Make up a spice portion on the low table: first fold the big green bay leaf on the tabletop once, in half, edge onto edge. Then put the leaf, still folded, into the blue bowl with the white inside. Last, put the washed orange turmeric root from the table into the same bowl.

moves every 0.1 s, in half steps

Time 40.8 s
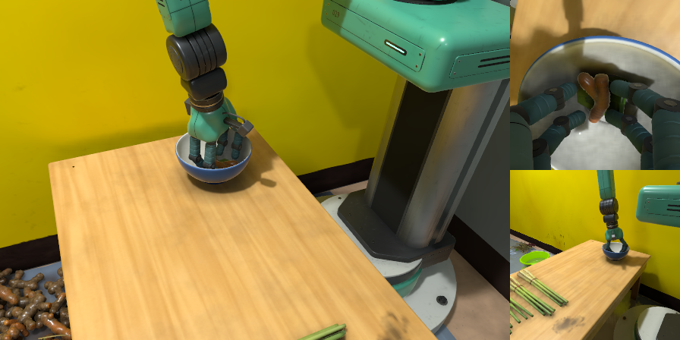C538 R488620414513597520446524419034t518474646i518524647m482519647r482481646e472484400

Rt501500501
hold
hold
hold
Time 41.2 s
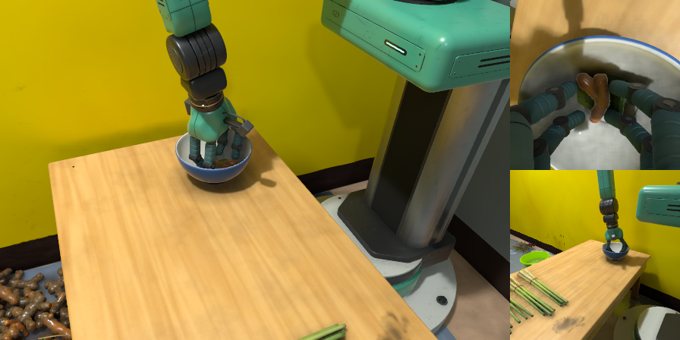C538 R488620414513597520446524419033t519474647i518523646m482518646r482481646e472484400

R499500502505500498500
R500500504509500493500t500499500
R500500504512500492500
R503498503512500492500
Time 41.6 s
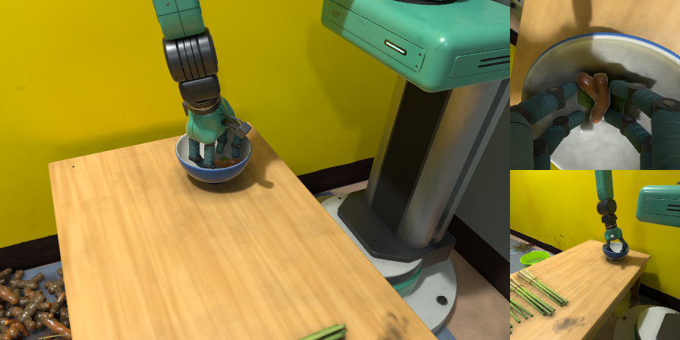C538 R488620415516595525447530421033t519474646i518523646m482518646r482481646e472485398

R504496502t499499500
R504494502503500497500
R502488501498500499500
R500480500495500502500
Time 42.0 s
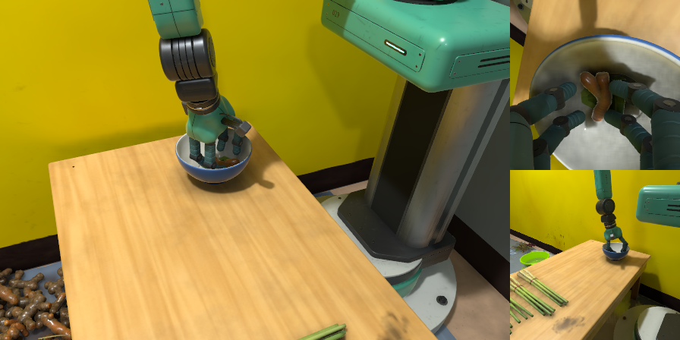C538 R488618415518595527447532421034t518473646i518523646m482518646r482481646e472484396

R498468499491500507500t501500500
R495458496487500510500
R495448496485500511500
R495446496483500510500
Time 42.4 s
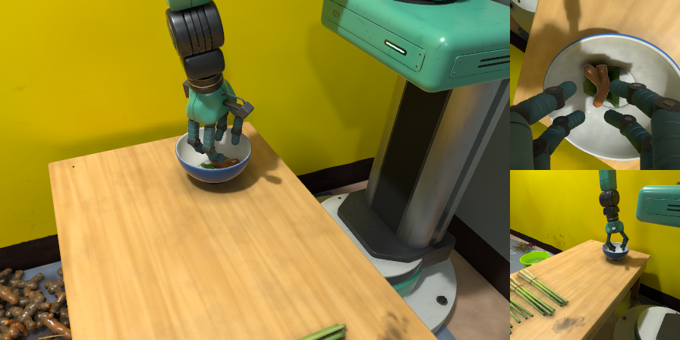C538 R487610414512598519446522419034t519473646i518523646m482518646r482481646e475475400

R497446497483500510500
R499446497484500508500
R499446497485500509500
R499446497485500509500
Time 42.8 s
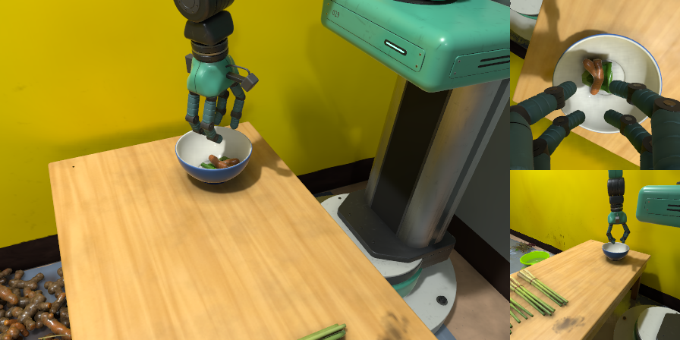C538 R487599413505600508445510417034t519473646i518523646m482518646r482481646e480463407

R497444497485500511500
R497446497485500509500
R499462497489500506500
hold
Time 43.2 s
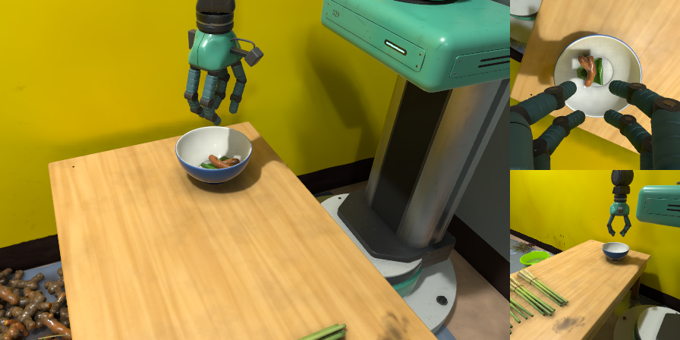C538 R486591412500600500444500417034t519473646i518523646m482518646r482481646e486453412

hold
hold
hold
hold
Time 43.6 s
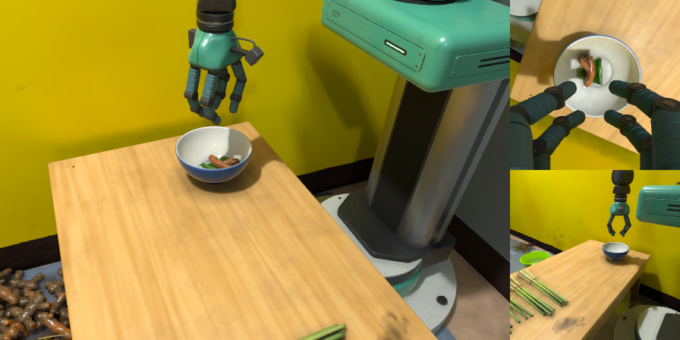C538 R486591412500600500444500417034t519473646i518523646m482518646r482481646e486452412

hold
hold
hold
hold
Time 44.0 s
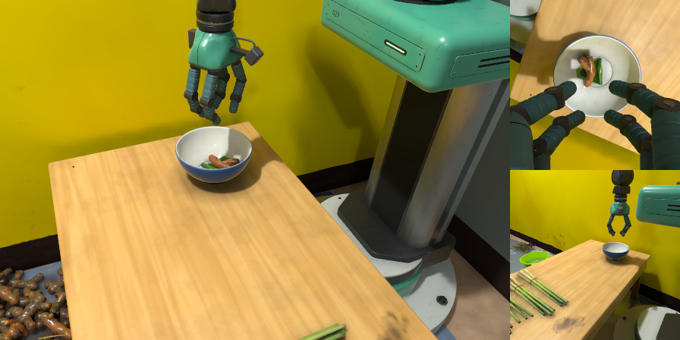C538 R486591412500600500444500417034t519473646i518523646m482518646r482481646e486452412

done
